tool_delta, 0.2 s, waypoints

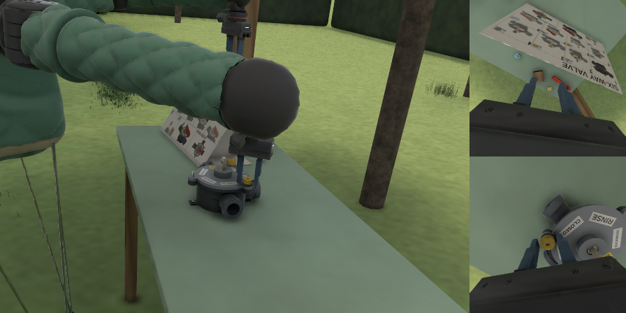R 81 496 1129, 0 100 0, -97 0 25, 35. L 20 252 1632, 0 100 0, -61 0 79, 43. Base. Camera 596, 3 36 93, 100 -9 0

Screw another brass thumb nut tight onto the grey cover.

R500500500500500512500 L500500501500500500500
